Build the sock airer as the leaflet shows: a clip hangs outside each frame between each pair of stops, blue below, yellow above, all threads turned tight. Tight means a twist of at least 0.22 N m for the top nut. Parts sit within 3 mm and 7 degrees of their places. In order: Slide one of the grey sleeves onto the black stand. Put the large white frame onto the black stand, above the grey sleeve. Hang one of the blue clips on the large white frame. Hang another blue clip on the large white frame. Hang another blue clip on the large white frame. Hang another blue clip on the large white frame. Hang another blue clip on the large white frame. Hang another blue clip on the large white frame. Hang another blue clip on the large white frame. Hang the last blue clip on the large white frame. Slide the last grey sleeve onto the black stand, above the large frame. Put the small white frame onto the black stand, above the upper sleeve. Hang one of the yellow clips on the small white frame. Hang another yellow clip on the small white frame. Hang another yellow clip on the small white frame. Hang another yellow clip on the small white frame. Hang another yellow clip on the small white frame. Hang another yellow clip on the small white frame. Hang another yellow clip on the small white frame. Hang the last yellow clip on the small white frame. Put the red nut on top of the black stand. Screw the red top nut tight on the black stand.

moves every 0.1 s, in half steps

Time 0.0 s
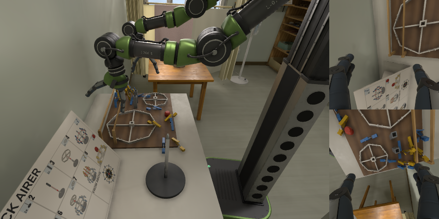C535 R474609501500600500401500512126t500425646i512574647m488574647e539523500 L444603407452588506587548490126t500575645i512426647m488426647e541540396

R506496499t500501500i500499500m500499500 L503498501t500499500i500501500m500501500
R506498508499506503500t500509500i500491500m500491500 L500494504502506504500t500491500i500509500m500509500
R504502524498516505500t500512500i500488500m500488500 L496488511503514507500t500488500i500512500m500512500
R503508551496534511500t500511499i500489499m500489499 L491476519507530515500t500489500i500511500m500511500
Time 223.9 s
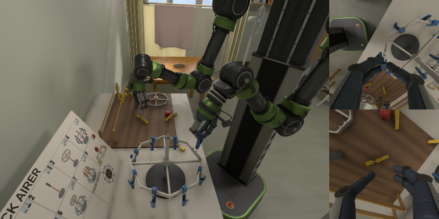C535 R473632445509599496563491423040t500471645i512528647m488528647e550608470 L537613371494600505415497448005t500512644i512491647m488489646e623609392

R484518527560454486500 L490590518483522481500
R484518527561454484500 L488562508m500507497
R484518527561456484500 L491534500
R484518529560458482500
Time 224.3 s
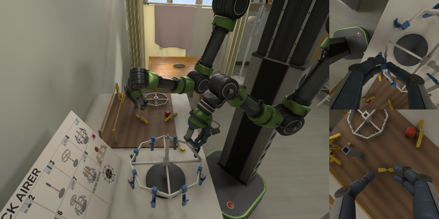C535 R470635450515594531580507440040t500471645i512528647m488528647e547607465 L535624372500600500411500454004t500512644i512492646m488489646e625610394

R484518529562460481500 L500504500
R484520529562460481500
R486520528563462480500
R487522530563462480500
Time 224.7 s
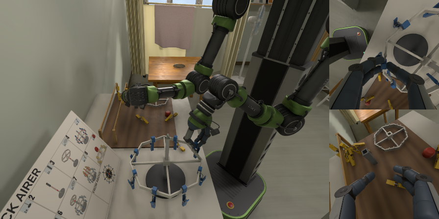C535 R467638457513570570594514468040t500471645i512528647m488528647e547606462 L534624372500600500411500454004t500512644i512492646m488489646e625610394

R487522530564464478500
R485522531564466478500 L502498499
R485522531564470478500
R487522530565472479500
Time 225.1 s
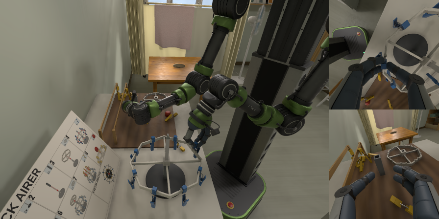C535 R463641462504536593599508492040t500471645i512528647m488528647e547606461 L534624372500600500411500454004t500512644i512492646m488489646e625610394

R488520527560474482500
R493516523548480485500
R496510515531486491500
R500504509
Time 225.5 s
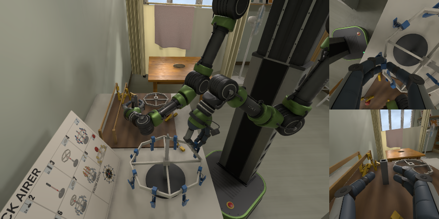C535 R462644466495510599600500505040t500471645i512528647m488528647e546605460 L534624372500600500411500454004t500512644i512492646m488489646e625610394

hold
hold
hold
hold
R502498504 L502498505 B501501500
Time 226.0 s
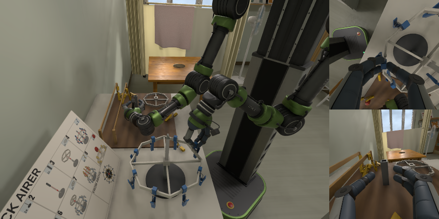C535 R461644466494509599600500506040t500471645i512528647m488528647e546605460 L534624372500600500411500454004t500512644i512492646m488489646e625610394

R500498511 L500498511 B503504500
R501498517 L501498517 B505506500
R501498522 L501500522 B506509500
R501498526 L501500526 B507510500
